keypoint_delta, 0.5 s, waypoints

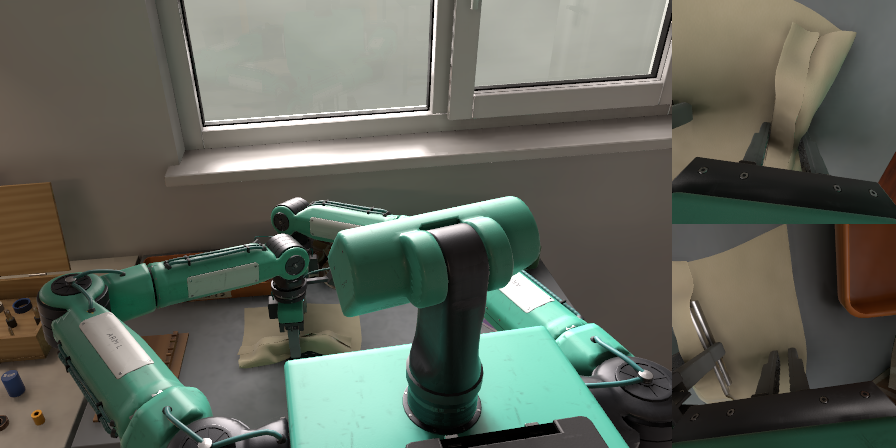R -114 811 976, 4 97 -26, -6 26 96, 12. L -120 812 852, 1 100 -9, 6 -10 -99, 36. Base. Camera 829, -2 52 85, 100 4 0

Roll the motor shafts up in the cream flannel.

R500502500500499495500501503 L498499513502495488503501479
